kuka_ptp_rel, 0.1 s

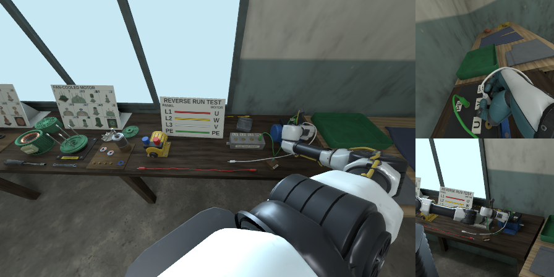R joints -33 69 76 2 -63 -171, 251 -809 961, 54 -63 -56, -76 -65 0, 9, tips 17 30 106, 18 64 108, 6 43 74, -10 40 66, -21 39 59. Torso joints 427. Base. Head -33 49. Camera 57 -49 1526, 55 -35 -76, -54 -84 0

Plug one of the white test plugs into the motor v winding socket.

PTP_REL {A1 -0.23, A2 0.22, A3 0.08, A4 0.18, A5 0.01, A6 0.19}
